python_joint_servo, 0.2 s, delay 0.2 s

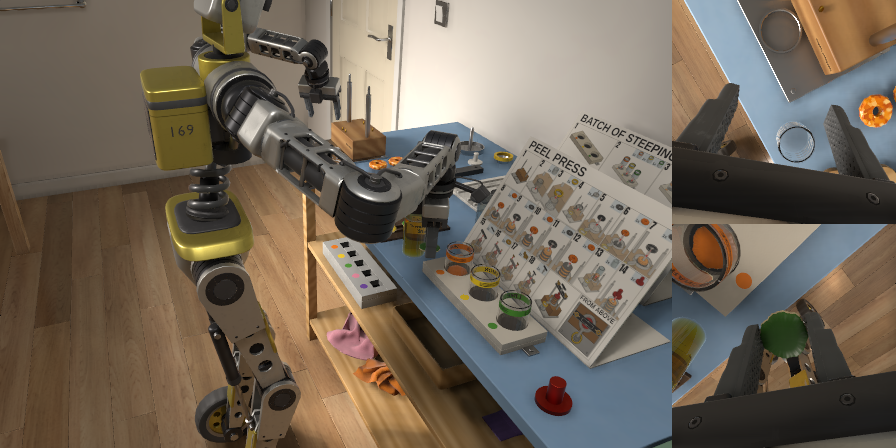R joints 54 73 -62 119 -101 89 -109, 362 -320 113, 0 0 -100, -48 -88 0, 36. L joints 94 78 -100 128 -117 90 -77, 383 367 170, 26 32 -91, 78 -62 0, 72. Torso joints 471. Base. Camera -163 -1164 716, 31 81 -49, 93 -35 0
right.servo_j([0.950, 1.281, -1.089, 2.069, -1.768, 1.549, -1.897])
right.gripper.move(0.036)
left.servo_j([1.637, 1.358, -1.738, 2.239, -2.036, 1.574, -1.340])
left.gripper.move(0.072)
torso.move(0.471)
base.move(0.000, 0.000, 0.000)

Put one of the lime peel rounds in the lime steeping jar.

right.servo_j([0.945, 1.324, -1.060, 1.756, -1.732, 1.500, -2.159])
right.gripper.move(0.035)
left.servo_j([1.637, 1.357, -1.738, 2.238, -2.036, 1.575, -1.340])
